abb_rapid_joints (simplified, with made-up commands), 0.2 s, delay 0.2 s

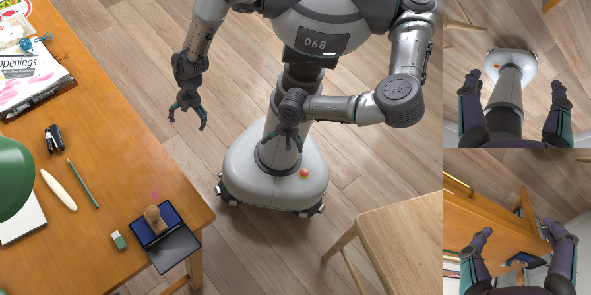R joints 139 2 -25 135 -68 19 -37, 265 -275 781, 24 -2 -97, 4 100 -1, 63, tips 0 -38 96, 8 37 97, -8 37 97. L joints 87 0 60 104 79 62 18, 223 -31 688, 0 0 -100, 0 -100 0, 83, tips 0 50 96, 8 -49 97, -8 -49 97. Torso joints 211. Camera 797 -121 1577, -51 -6 -86, -18 98 3
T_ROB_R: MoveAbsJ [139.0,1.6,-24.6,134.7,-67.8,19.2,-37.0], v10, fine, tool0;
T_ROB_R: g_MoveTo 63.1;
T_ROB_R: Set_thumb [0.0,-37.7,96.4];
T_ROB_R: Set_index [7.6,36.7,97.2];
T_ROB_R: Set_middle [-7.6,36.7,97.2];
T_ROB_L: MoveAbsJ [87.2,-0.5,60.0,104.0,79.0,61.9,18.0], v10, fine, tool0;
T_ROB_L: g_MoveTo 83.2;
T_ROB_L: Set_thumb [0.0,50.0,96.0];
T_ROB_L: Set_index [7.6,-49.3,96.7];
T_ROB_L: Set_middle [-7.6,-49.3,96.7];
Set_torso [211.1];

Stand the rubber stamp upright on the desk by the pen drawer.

T_ROB_R: MoveAbsJ [137.1,-0.8,-23.1,120.4,-58.7,22.6,-35.5], v300, fine, tool0;
T_ROB_R: g_MoveTo 48.6;
T_ROB_R: Set_thumb [0.0,-29.6,97.5];
T_ROB_R: Set_index [7.6,25.8,97.2];
T_ROB_R: Set_middle [-7.6,25.8,97.2];
T_ROB_L: MoveAbsJ [87.1,-0.5,60.0,103.9,79.0,61.9,18.0], v10, fine, tool0;
